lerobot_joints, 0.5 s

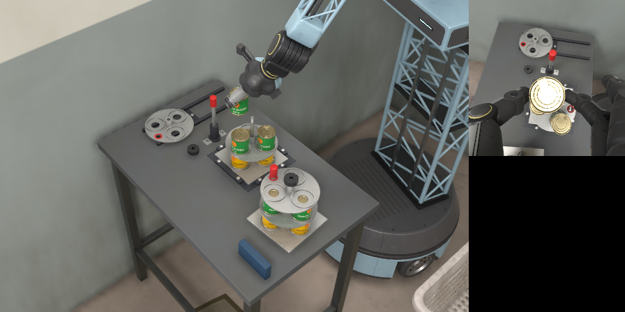R joints -37 46 -22 110 142 -32 33, 703 66 259, 21 -52 -83, -93 -38 0, 49, tips 0 -37 176, 30 94 176, 0 35 178, -30 96 176. Torso joints 705. Base. Camera 1225 1204 1324, -28 -63 -72, -91 41 0
{"j1.pos": -36.8, "j2.pos": 45.5, "j3.pos": -21.7, "j4.pos": 109.9, "j5.pos": 141.9, "j6.pos": -31.8, "j7.pos": 32.9, "grip.pos": 32, "thumb_x.pos": 0.0, "thumb_y.pos": -37.0, "thumb_z.pos": 175.7, "index_x.pos": 30.3, "index_y.pos": 94.4, "index_z.pos": 176.2, "middle_x.pos": 0.0, "middle_y.pos": 34.9, "middle_z.pos": 178.0, "ring_x.pos": -30.3, "ring_y.pos": 96.0, "ring_z.pos": 176.1, "t1.pos": 705.2, "forward.pos": 0.0, "left.pos": 0.0, "turn_left.pos": 0.0}

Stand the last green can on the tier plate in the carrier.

{"j1.pos": -24.3, "j2.pos": 49.2, "j3.pos": -9.0, "j4.pos": 105.1, "j5.pos": 145.7, "j6.pos": -46.5, "j7.pos": 52.0, "grip.pos": 22, "thumb_x.pos": 0.0, "thumb_y.pos": -22.6, "thumb_z.pos": 172.5, "index_x.pos": 30.3, "index_y.pos": 94.3, "index_z.pos": 176.3, "middle_x.pos": 0.0, "middle_y.pos": 12.9, "middle_z.pos": 172.1, "ring_x.pos": -30.3, "ring_y.pos": 95.7, "ring_z.pos": 176.2, "t1.pos": 703.8, "forward.pos": -0.1, "left.pos": 0.0, "turn_left.pos": 0.0}
